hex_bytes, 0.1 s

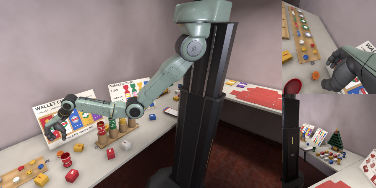R -500 588 681, 2 100 0, -99 2 13, 50, tips 19 22 149, 31 90 150, 8 91 150, -13 48 79. Base. Camera 727, -1 42 91, 100 2 0

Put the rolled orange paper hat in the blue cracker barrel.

81F82B8D77FD80A7F2908800800800800800800800800800800800800800800800
